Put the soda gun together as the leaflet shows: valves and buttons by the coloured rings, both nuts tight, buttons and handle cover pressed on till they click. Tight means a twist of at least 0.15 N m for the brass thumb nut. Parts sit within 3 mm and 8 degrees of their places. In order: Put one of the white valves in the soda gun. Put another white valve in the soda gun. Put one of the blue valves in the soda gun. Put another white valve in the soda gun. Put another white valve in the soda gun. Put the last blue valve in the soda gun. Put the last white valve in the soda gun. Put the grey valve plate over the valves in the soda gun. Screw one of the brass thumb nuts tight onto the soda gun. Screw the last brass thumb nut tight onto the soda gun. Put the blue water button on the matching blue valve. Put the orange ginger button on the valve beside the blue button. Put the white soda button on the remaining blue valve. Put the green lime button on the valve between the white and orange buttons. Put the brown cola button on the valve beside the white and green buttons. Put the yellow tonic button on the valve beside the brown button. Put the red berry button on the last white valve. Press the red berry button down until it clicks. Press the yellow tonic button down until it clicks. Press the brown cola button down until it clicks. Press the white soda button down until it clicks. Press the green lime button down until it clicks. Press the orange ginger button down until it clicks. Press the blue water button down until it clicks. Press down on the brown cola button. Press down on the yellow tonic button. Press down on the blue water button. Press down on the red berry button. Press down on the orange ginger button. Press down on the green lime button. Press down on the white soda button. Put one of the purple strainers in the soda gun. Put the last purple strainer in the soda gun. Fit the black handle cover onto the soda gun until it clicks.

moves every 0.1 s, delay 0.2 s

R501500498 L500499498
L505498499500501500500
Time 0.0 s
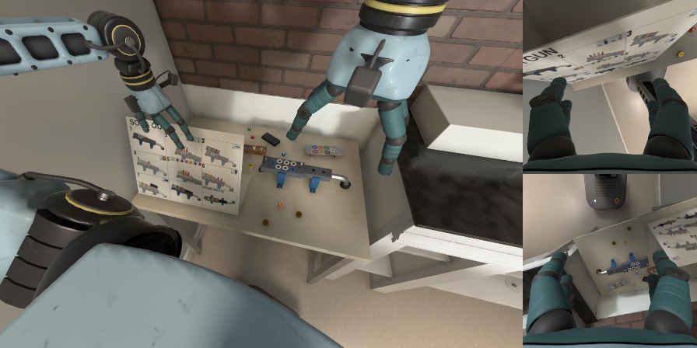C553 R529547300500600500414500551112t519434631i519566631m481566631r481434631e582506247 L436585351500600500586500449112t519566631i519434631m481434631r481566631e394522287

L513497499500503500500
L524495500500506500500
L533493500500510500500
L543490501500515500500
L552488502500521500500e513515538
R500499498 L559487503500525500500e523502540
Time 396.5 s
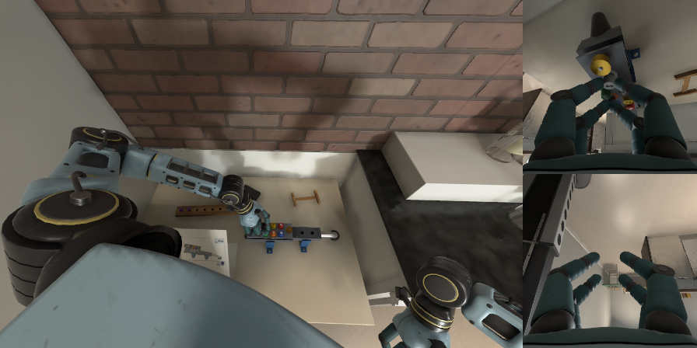C553 R575639227486576437597500478026t518479631i519521631m481520631r481479631e618570200 L501661311539591484538500592011t519513630i519486631m481494631r481505631e413573319

hold
hold
L500497499
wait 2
Lt500494497i500512495m500512494r500488494
Lt499500500i500501500m500499500r500499500
Lt500502500i500498500m500498500r500502500
Lt500504500i500496500m500496500r500504500
Lt500509500i500492499m500487499r500514499
Lr500514499
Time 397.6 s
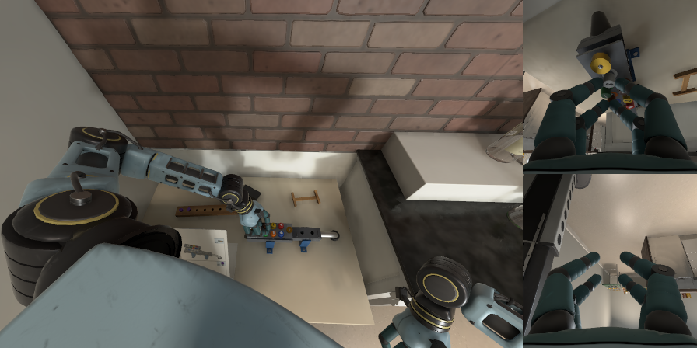C553 R575639227486576437597500478026t518479631i519521631m481520631r481479631e619570200 L501660311539591484538500592015t519515630i519483631m481492632r481506632e413573319

Lt500503501i500498500
Lm500496500
L499499499r500502500
hold
hold
hold
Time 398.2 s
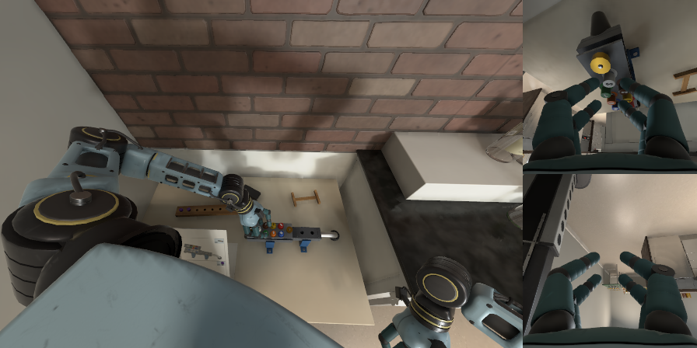C553 R575639227486576437597500478026t518479631i519521631m481520631r481479631e618571200 L501660311539591484538500592026t519521631i519479631m481480631r481520631e413572319

L499494499
L499486499
L494477501
L484470505
L467472511500502500500
L449479518500503500500
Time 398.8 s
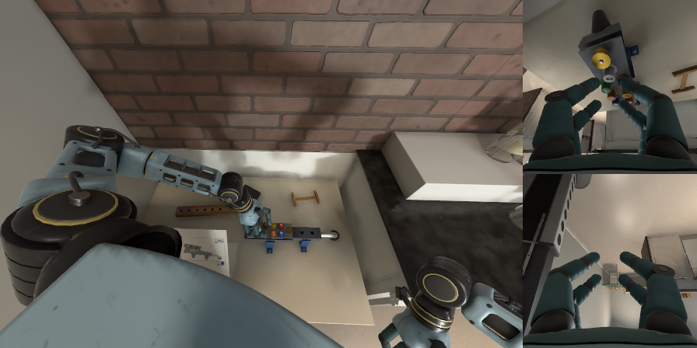C553 R575639227486576437597500478026t518479631i519521631m481520631r481479631e618570200 L501657311539591484538500592025t519521631i519479631m481480631r481521631e412571319

L434492523499504500500
L423505527499505500500
L418516529500506500500
L416524530500506500500
L416529531500506500500
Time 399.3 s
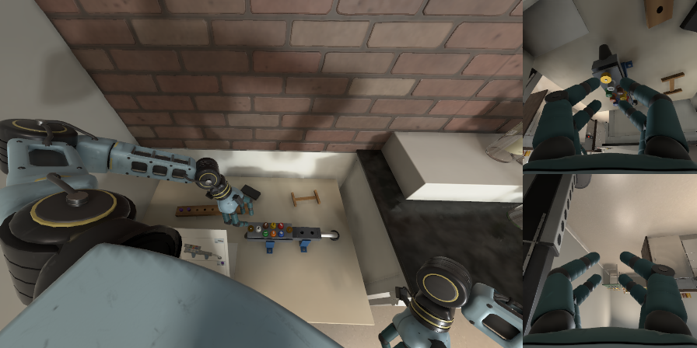C553 R575639227486576437597500478026t518479631i519521631m481520631r481479631e619571200 L482650318538591482541500591025t519521631i519479631m481480631r481521631e399560309

L417533530500506500500
L420533529501506500500
L424532527501506500500
L432529524501505500500
L441525521501504500500
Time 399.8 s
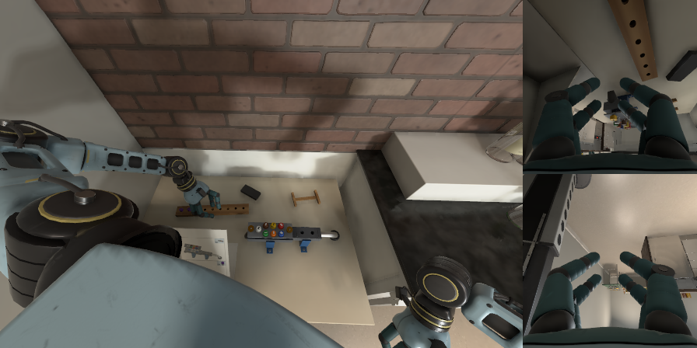C553 R575639227486576437597500478026t518479631i519521631m481520631r481479631e619571200 L450661330538590479548501588025t519521631i519479631m481480631r481521631e394556304

L452520517
L463516512501502501500
L475510508
hold
L494502501
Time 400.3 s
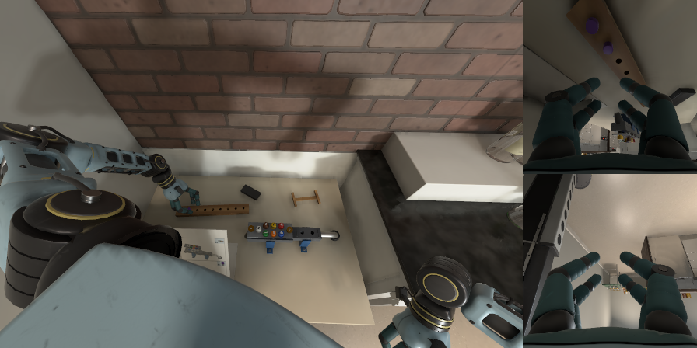C553 R575639227486576437597500478026t518479631i519521631m481520631r481479631e619570200 L428671339537590477552500585025t519521631i519479631m481480631r481521631e397560306

hold
hold
hold
L501508499
L501517499e510511510
L501523499
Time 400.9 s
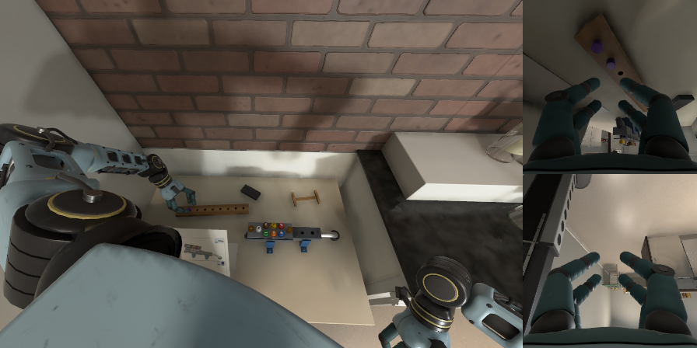C553 R575639227486576437597500478026t518479631i519521631m481520631r481479631e619571200 L424673340536590477553500585025t519521631i519479631m481480631r481521631e397562307

L501523500
L500519500
L500515499
hold
hold
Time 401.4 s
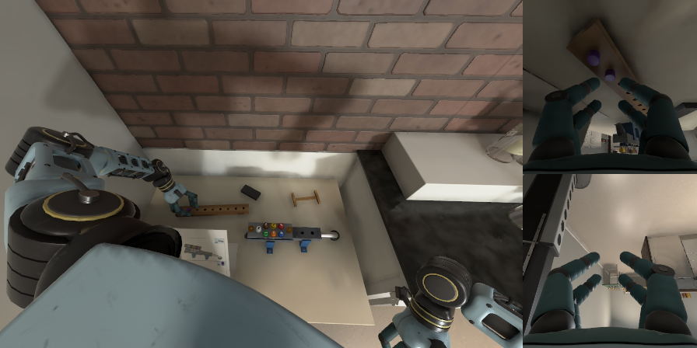C553 R575639227486576437597500478026t518479631i519521631m481520631r481479631e619571200 L424680340536590477553500585025t519521631i519479631m481480631r481521631e402567310

hold
hold
L500502499500501500500
hold
hold
hold
